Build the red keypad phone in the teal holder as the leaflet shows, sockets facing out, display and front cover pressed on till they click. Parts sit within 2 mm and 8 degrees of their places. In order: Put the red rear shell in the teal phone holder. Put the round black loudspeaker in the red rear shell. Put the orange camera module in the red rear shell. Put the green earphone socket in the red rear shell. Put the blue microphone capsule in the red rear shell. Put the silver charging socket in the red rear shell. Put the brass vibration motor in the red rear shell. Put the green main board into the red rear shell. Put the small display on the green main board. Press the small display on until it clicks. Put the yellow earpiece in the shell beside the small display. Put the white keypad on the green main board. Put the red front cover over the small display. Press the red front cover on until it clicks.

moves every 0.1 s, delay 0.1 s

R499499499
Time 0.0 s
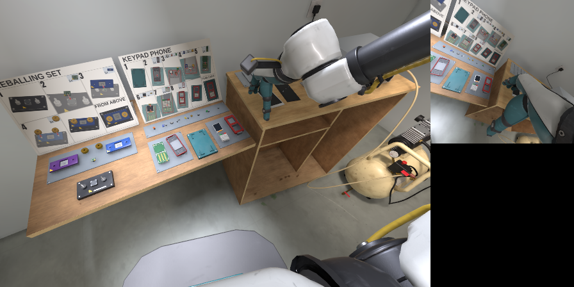C552 R532586349500600500480500598096t515488623i521606624m504606625r487607622l472604602e581488277

R499496499
R499488499e503492499
R498479499e503483499
R499472499e503476499
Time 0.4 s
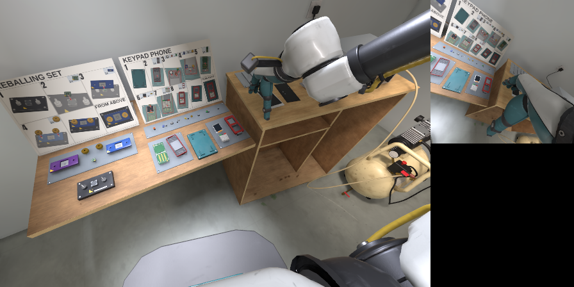C552 R532585349500600500480500598096t515488623i521606624m504606625r487607622l472604602e581489277

R499473498e503477499
R499474499e503478499
R499479500e505481502
R499487500e506488505
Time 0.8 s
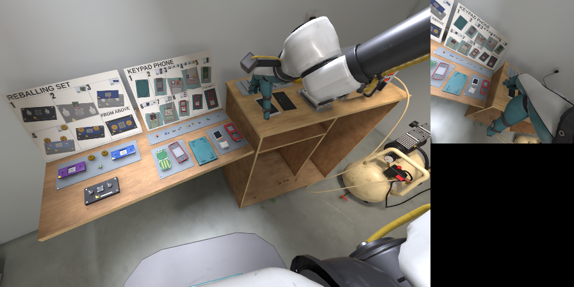C552 R532585351500600500480500598096t515488623i521606624m504606625r487607622l472604602e580488278

hold
hold
hold
hold
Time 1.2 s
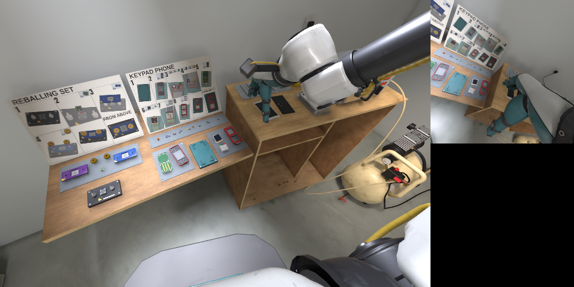C551 R532587351500600500480500598096t515488623i521606624m504606625r487607622l472604602e581489279

hold
hold
B501500506
B502501518
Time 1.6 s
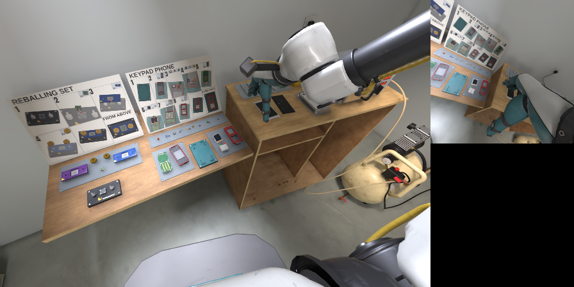C551 R532587351500600500480500598096t515488623i521606624m504606625r487607622l472604602e580489279

B504501533
B506502546
B508502557
B509503566
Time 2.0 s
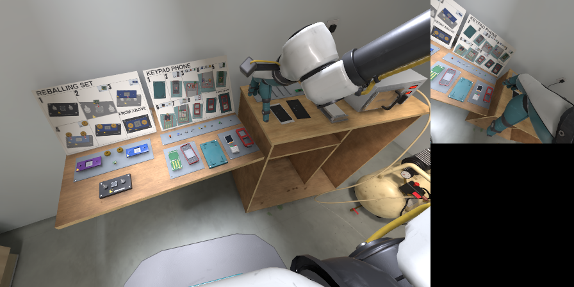C551 R532586351500600500480500598096t515488623i521606624m504606625r487607622l472604602e581489277

B510503574
B510503579
B510503580
B510503578
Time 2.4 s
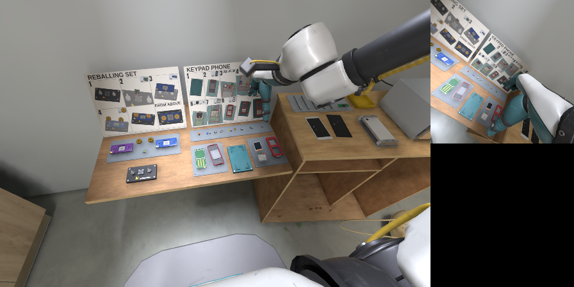C551 R532587351500600500480500598096t515488623i521606624m504606625r487607622l472604602e582488276

B510503572
B509503565
B507502556
B505501543
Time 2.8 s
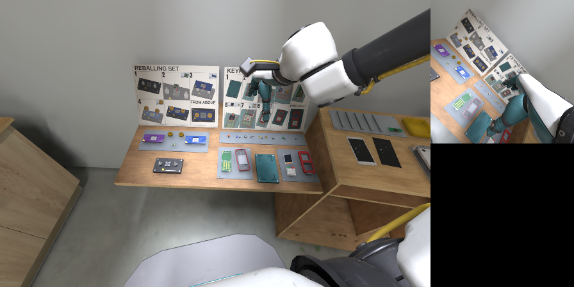C552 R532587351500600500480500598096t515488623i521606624m504606625r487607622l472604602e581488277

B504501530
B502501515
hold
hold
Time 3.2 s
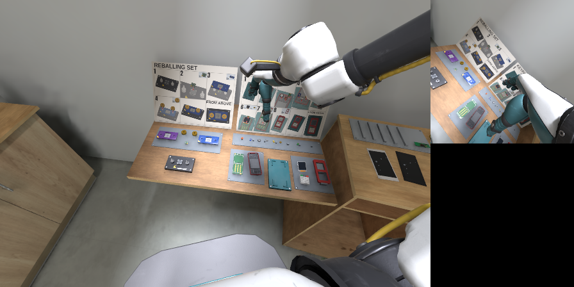C552 R532587351500600500480500598096t515488623i521606624m504606625r487607622l472604602e581489278

hold
hold
hold
hold
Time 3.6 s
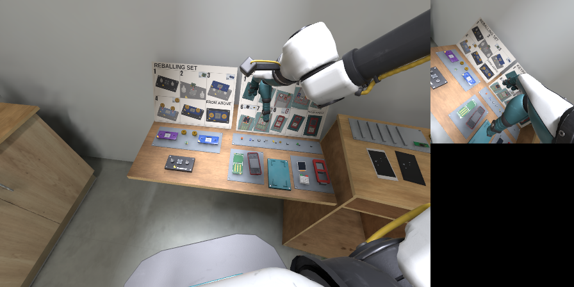C551 R532587351500600500480500598096t515488623i521606624m504606625r487607622l472604602e580489279

hold
R500498500
R501497501501501500500
R502497502501501501500
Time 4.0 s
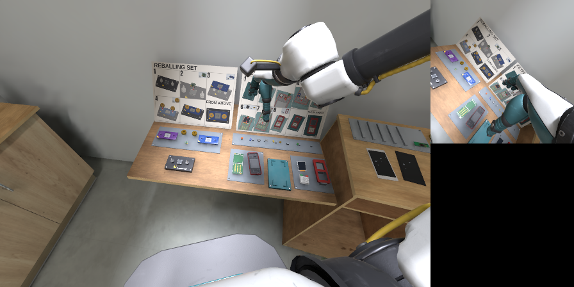C551 R532587351500600500480500598096t515488623i521606624m504606625r487607622l472604602e580489279

R504497504502501501500
R506496505502501501500
R507495506502502502500
R509495507502503502500
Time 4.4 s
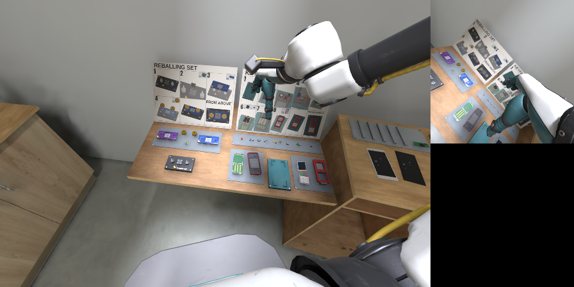C551 R535586353498600502481497598096t515488623i521606624m504606625r487607622l472604602e584491279

R510495508503503502500
R512495509503503502500
R515495510503504502500
R517495510503504502500
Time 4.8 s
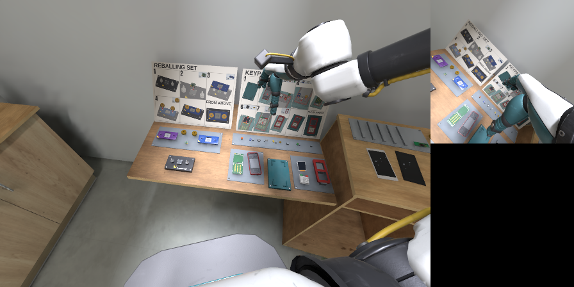C551 R540584357495600506486493599096t515488623i521606624m504606625r487607622l472604602e591495277

R518496510504505502500
R520498510504505503500
R522500510503506503500
R524501510502506503500
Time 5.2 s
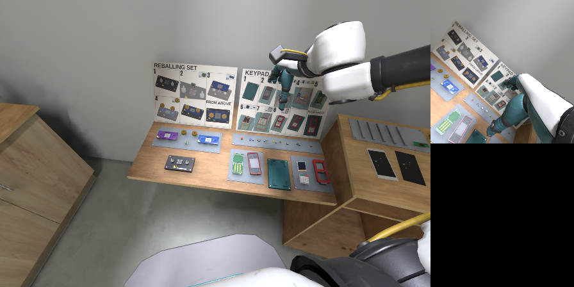C551 R548583362491599511493488599096t515488623i521606624m504606625r487607622l472604602e600503276

R526502509502507503500
R527505508502507503500
R528508507502507503500
R529511506501508503500
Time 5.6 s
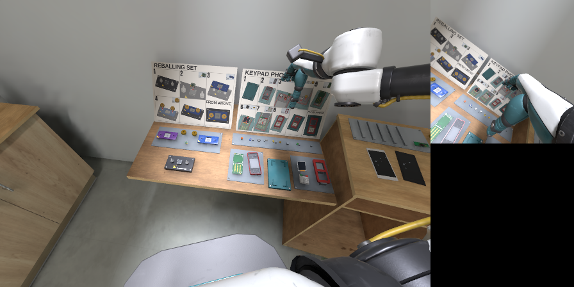C551 R559585366488598515503485599096t515488623i521606624m504606625r487607622l472604602e610515273

R529515504500508503500
R529518503499508503500
R528521501499508504500
R527525499498509504500
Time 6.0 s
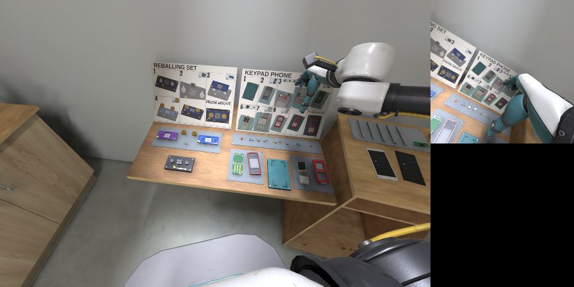C551 R571592368485598516515486598096t515488623i521606624m504606625r487607622l472604602e618531269

R525530497496509504500
R523533495495508504500
R519537493494507504500
R516540491494506504500e499556488
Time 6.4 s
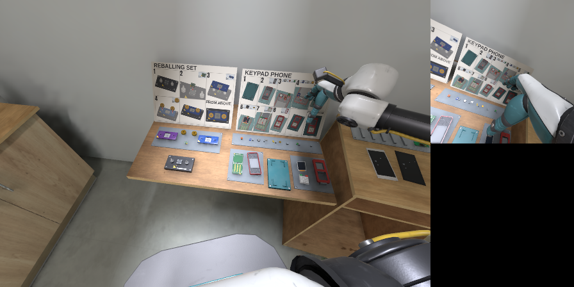C551 R581605366480597513527493596096t515488623i521606624m504606625r487607622l472604602e622551264

R515542489493504502500e495560488
R512542488491500501500e490560490
R508543486490496499500e486552493
R501546484489492499500
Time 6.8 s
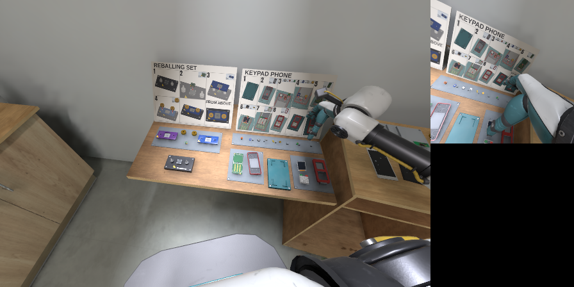C551 R588623361477597503530505595096t515488623i521606624m504606625r487607622l472604602e620574260

R496543485490487497500
R494535488491483496500
R492525491493480495500
R491519493495478495500
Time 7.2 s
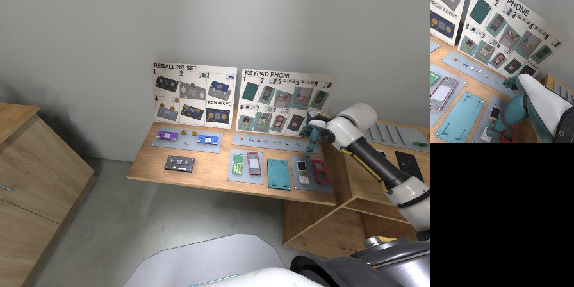C551 R587640355482597485512517598096t515488623i521606624m504606625r487607622l472604602e612593259

R490517495496477496500
R488516496496476497500
R485514496497476498500
R483512497498475499500
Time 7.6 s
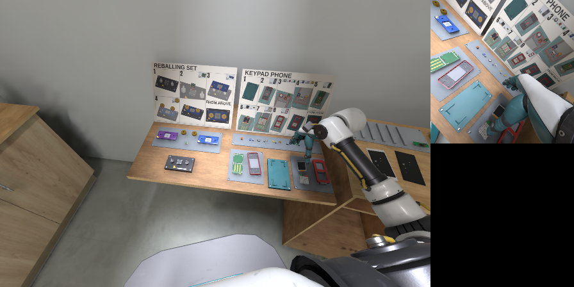C551 R583647353493597476481523595096t515488623i521606624m504606625r487607622l472604602e604603262

R481512497499475499500
R480511498500475500500
R479510498501475501500
R478508500502475502500
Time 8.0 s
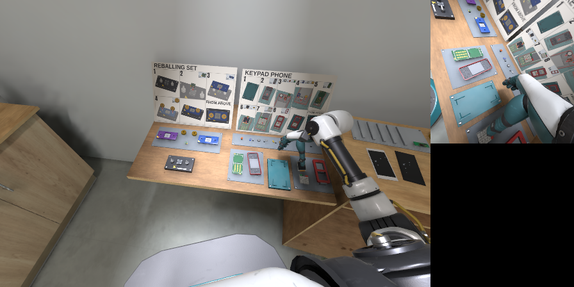C551 R576653352503596474449524583096t515488623i521606624m504606625r487607622l472604602e596610266

R477507500502476502500
R476505500502477503500
R476504501503477503500
R476503501504478504500
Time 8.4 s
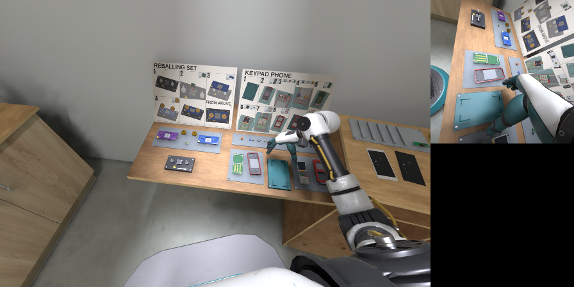C551 R567656352508597478424520562096t515488623i521606624m504606625r487607622l472604602e588615270

R476502501504479504500
R477501501504480504500
R478501501504481504500
R479500501505483504500
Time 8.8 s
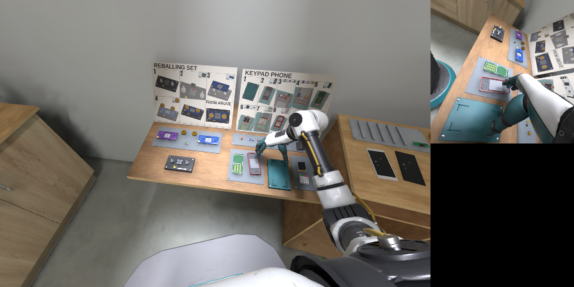C551 R558657353507599486408512537096t515488623i521606624m504606625r487607622l472604602e580617275

R480499501505484504500
R482498501504486503500
R484498501504487503500
R486498501503489503500
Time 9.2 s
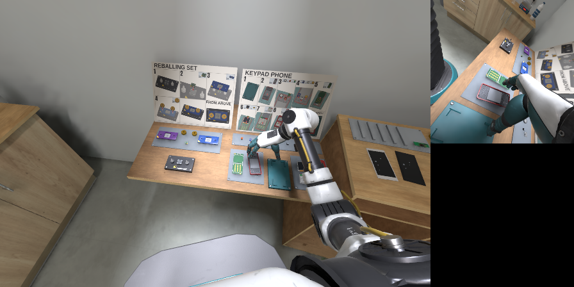C551 R550658354505600494402506517096t515488623i521606624m504606625r487607622l472604602e574619278

R487498501503490503500
R489498500503492503500
R491498499502494502500
R493498500502496501500
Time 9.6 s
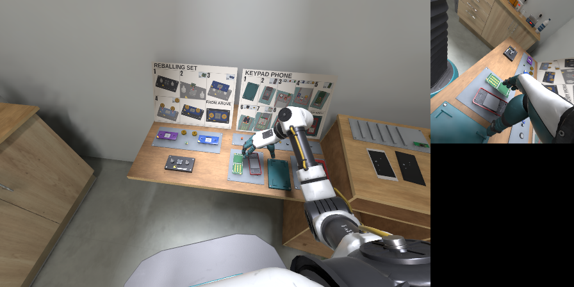C551 R546658355501600499400501503096t515488623i521606624m504606625r487607622l472604602e571619280

R495498500501497501500
hold
hold
hold
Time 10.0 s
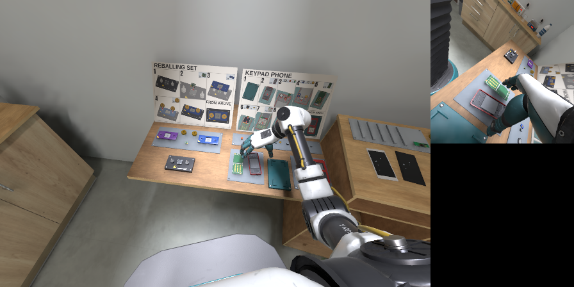C551 R544658355500600500400500500096t515488623i521606624m504606625r487607622l472604602e569619280

hold
R499498498
R498497498
hold
R499497499
hold
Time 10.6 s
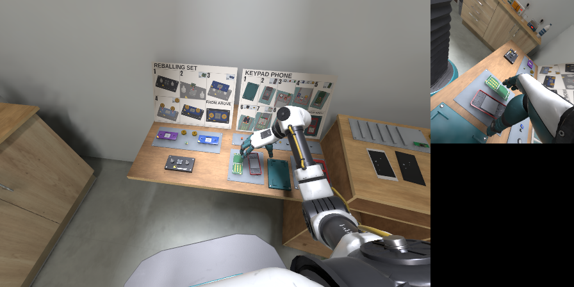C551 R544657355500600500400500500096t515488623i521606624m504606625r487607622l472604602e569619280

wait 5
Rm500499500
Ri498500500m500485500r500492501l500499501
Ri496500500m500453485r500462496l502480507
Ri495500500m501445465r502437471l505448498
Rm502459453r502447450l507438471
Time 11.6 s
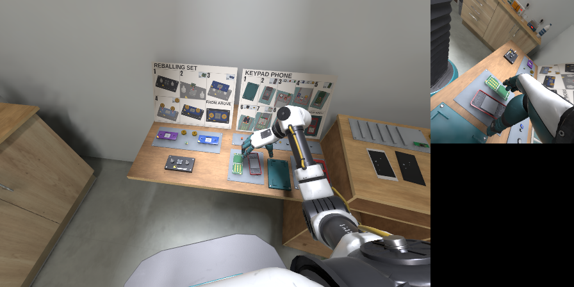C551 R544657355500600500400500500092t515488623i519606624m504585623r487592623l472599605e569619280

Ri498500500m502483465r502475452l505460452
Rr501496474l502487464
Rl500500483
Rr500500498
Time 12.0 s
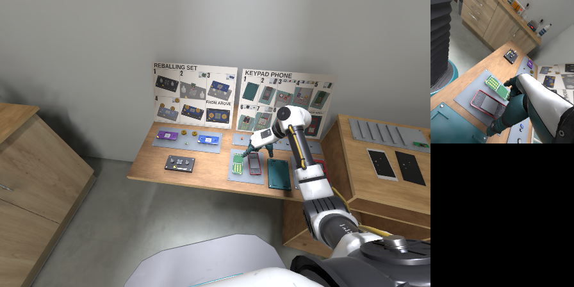C551 R544657355500600500400500500072t515488623i516605624m506544576r490540569l479538565e569619280

R499499499t500511501i500489501r500500498l500501497
R498500499
R498501498t500513500i500487499
R498502498t500510496i500487489
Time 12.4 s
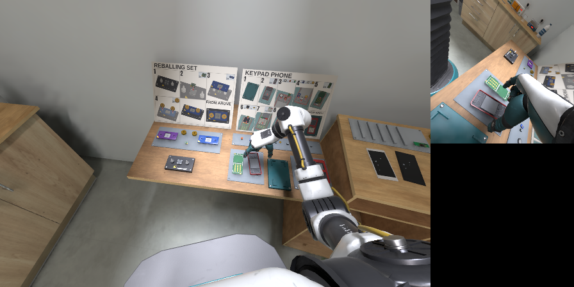C551 R544657355500600500400500500058t515497624i515596625m506543575r490540566l478539560e569619280

R498504499t500512490i499491492
R499507499501500500500t500505493i500496492
R499509499t500502495i500498495
R499511499t500502497i500499500
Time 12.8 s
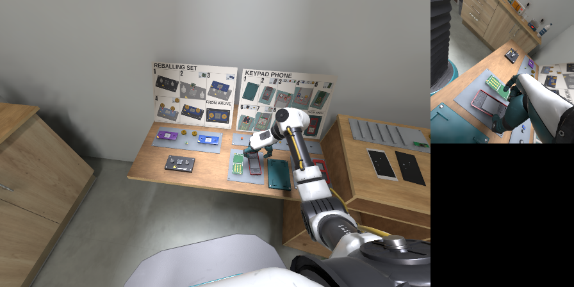C551 R544660355500600500400500500038t515510617i515583616m506543575r490540566l478539560e569620280

R499512499t500507498i500495500m500500498r500501499l501500499
R499513499t500502495i500499498m500500499r500501500l501500500
R499513499t500504500i501496498m500500499l501500499
R499512499t500509499i501491497m500500497r500500497l500500498
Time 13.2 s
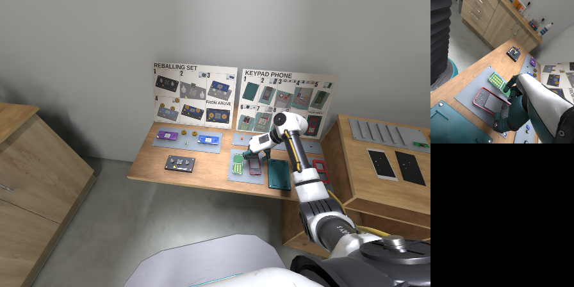C551 R544665355500600500400500500032t515514613i515579614m506543574r490540565l479539559e567621279

R499511499t500499499i500502500m500500501r500500501l500500501
R499510499t500496498i499505500r500500501l500500501
R499509499i499507500r500500502
R499505499
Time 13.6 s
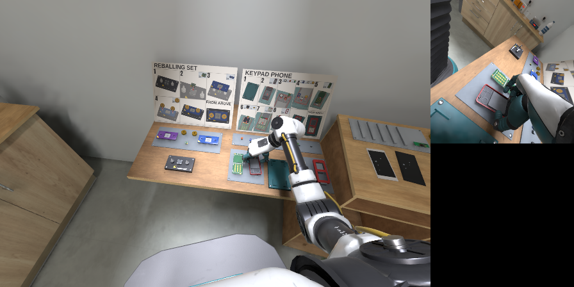C551 R543671355500600500400500500031t515515612i515579612m506543574r490540566l479539559e566621279

R500503499
R500501499
hold
R499499500
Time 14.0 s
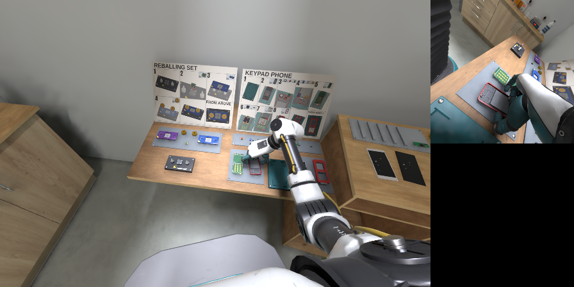C551 R544673355500600500400500500035t515513611i515581612m506543574r490540566l479539560e565622279

hold
hold
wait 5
R499500499
R499502499
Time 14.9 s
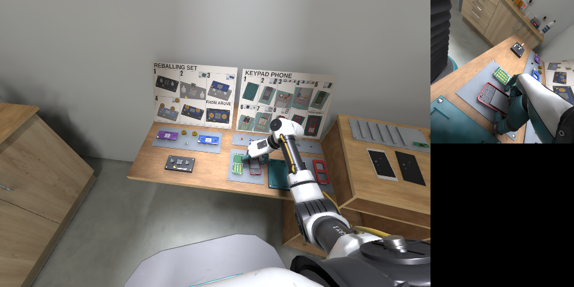C551 R544673355500600500400500500035t515513611i515581612m506543574r490540566l479539560e565621279

R499503498
hold
R500500499
hold
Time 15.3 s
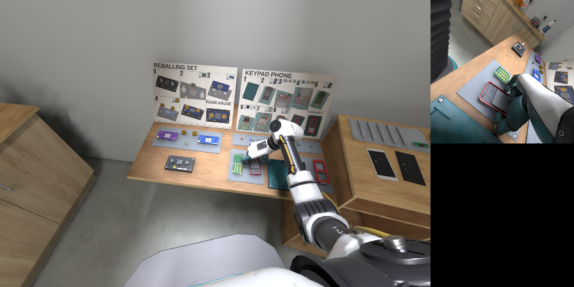C551 R544675355500600500400500500035t515513611i515581612m506543574r490540566l479539560e565622279

R499499499500500499500
hold
hold
hold
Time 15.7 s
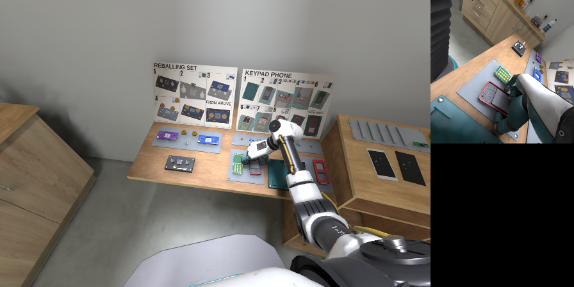C551 R544675355501600500400501500035t515513611i515581612m506543574r490540566l479539560e564622279

Rt501505496i501495496
hold
Rt500504496i501496497
Rt499499502i500500501
Rt499500502i500498500m500500497r500500498l500500498
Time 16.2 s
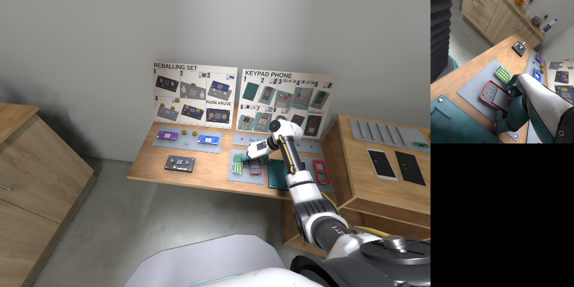C551 R544675355501600500400501500029t516517607i516578608m506543574r490540566l479539560e564622279

Rr500500497
Rt500503499i500497498m500500497r500500497l501500497
Rm500500497r500500497
Ri500498499m500500497r500500497l501501498
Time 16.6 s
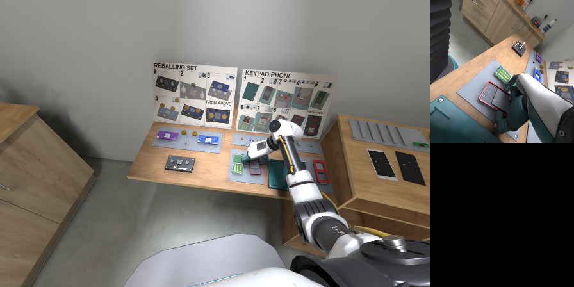C551 R544675355501600500400501500030t515515609i516577608m506543571r490540563l479539557e564622279

Rt501503498i500497499m500500497l500501498
Rm500500497r500501498
Rm500501498l500501498
R499496499
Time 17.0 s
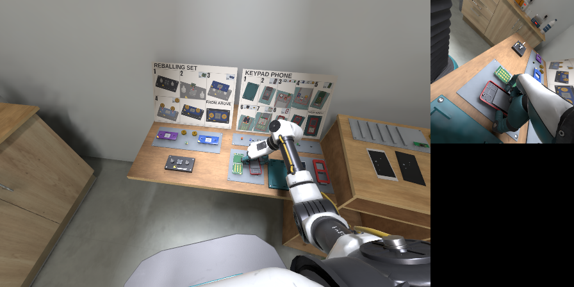C551 R544675355501600500400501500030t516516608i516577608m506544567r490541560l479540555e564622279

R500493499
R503487498
R508482495500501500500
R520480489500504500500
